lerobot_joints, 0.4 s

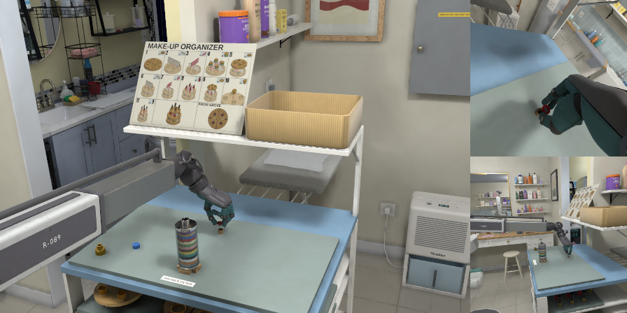R joints -4 84 293 -34 -73 75, 875 -40 57, -2 3 -100, 44 -90 -4, 14, tips 15 33 121, 24 62 123, 6 62 123, -8 30 72, -17 31 65. Torso joints 697. Base. Camera -277 -718 775, 83 44 -35, 46 -89 -4
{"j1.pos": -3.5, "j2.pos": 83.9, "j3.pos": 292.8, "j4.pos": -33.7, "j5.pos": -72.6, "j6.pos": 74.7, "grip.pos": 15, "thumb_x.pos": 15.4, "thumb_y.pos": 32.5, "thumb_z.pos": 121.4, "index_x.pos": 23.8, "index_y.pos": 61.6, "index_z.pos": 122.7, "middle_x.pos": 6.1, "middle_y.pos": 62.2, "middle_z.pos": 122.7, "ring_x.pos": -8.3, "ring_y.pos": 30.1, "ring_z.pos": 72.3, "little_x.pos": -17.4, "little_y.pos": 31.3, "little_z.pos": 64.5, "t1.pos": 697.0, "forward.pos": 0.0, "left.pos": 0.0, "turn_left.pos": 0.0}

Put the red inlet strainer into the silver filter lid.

{"j1.pos": -3.5, "j2.pos": 84.5, "j3.pos": 288.6, "j4.pos": -33.6, "j5.pos": -72.8, "j6.pos": 73.9, "grip.pos": 0, "thumb_x.pos": 15.4, "thumb_y.pos": 35.6, "thumb_z.pos": 120.5, "index_x.pos": 23.3, "index_y.pos": 60.8, "index_z.pos": 122.9, "middle_x.pos": 6.1, "middle_y.pos": 60.1, "middle_z.pos": 122.0, "ring_x.pos": -8.6, "ring_y.pos": 29.6, "ring_z.pos": 71.8, "little_x.pos": -16.7, "little_y.pos": 31.4, "little_z.pos": 65.0, "t1.pos": 697.0, "forward.pos": 0.0, "left.pos": 0.0, "turn_left.pos": 0.0}
